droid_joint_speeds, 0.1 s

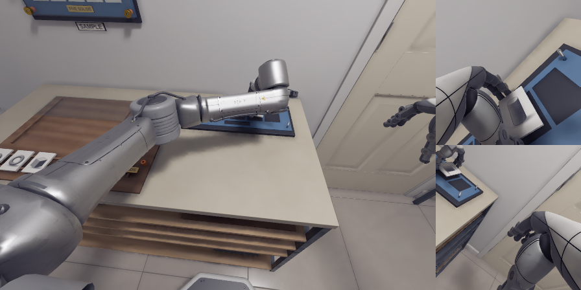R joints 23 107 -25 112 -87 47 -159, 514 -434 166, 0 0 -100, 100 9 0, 104, tips 9 -10 133, 25 112 135, 6 113 135, -11 113 131. L joints 75 11 -68 70 32 -86 68, 765 -68 50, 5 21 -98, -100 0 -5, 76, tips 11 -5 134, 26 -97 135, 7 -97 135, -11 -46 60. Torso joints 598. Base. Camera 133 6 515, 66 7 -75, 11 -99 0

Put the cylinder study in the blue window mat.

[0.00, 0.00, 0.00, 0.00, 0.00, 0.00, 0.00, 0.00, 0.000, 0.000, 0.000, 0.000, 0.000, 0.000, 0.000, 0.000, 0.000, 0.000, 0.000, 0.000, -0.04, -0.01, -0.02, -0.01, -0.03, 0.03, 0.01, 0.41, 0.000, 0.000, 0.000, 0.000, 0.000, 0.000, 0.000, 0.000, 0.000, 0.000, 0.000, 0.000, 0.000, 0.000, 0.000, 0.00]
